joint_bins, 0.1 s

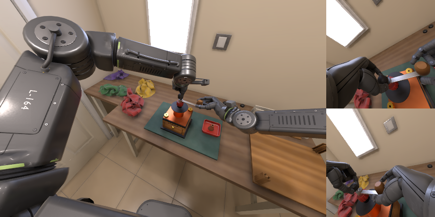R joints 120 47 -144 121 150 30 32, 545 -85 229, 22 91 -36, 97 -24 0, 18, tips 13 18 104, 13 61 105, 5 36 62, -8 34 56, -18 33 50. L joints 119 14 -115 95 79 -68 90, 564 2 247, 0 0 -100, -99 -11 0, 11, tips 13 -23 104, 12 -56 105, 6 -38 53, -8 -36 47, -18 -35 43. Torso joints 702. Base. Camera 134 13 576, 70 13 -70, 18 -98 0

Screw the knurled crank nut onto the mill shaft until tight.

128 128 128 128 128 128 128 58 128 128 128 128 128 128 128 128 128 128 128 128 128 128 128 128 128 128 128 128 128 128 0 128 128 128 128 128 128 128 128 128 128 128 128 128 128 128 128 128 128 128
